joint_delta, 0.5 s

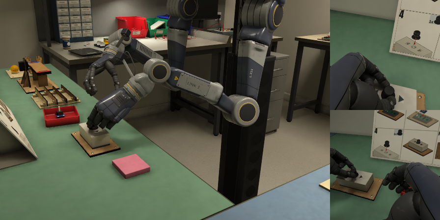R joints -1 12 1 112 33 -76 17, 491 -65 111, 7 65 -75, 99 2 11, 66, tips 15 6 125, 21 87 126, 4 88 125, -13 88 122, -27 89 109. L joints 15 22 -31 96 4 -62 63, 591 82 63, 32 -56 -76, -87 -50 0, 8, tips 16 -30 124, 16 -61 125, 7 -45 62, -10 -43 56, -22 -42 51. Torso joints 598. Base. Camera 884 921 435, -50 -79 -36, -84 54 1

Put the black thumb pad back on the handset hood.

R500500500501500500500499t500500500i500500500m500500500r500501500l500500500 L518497508536518467476516t500510500i500488500m499501508r500503505l500502504
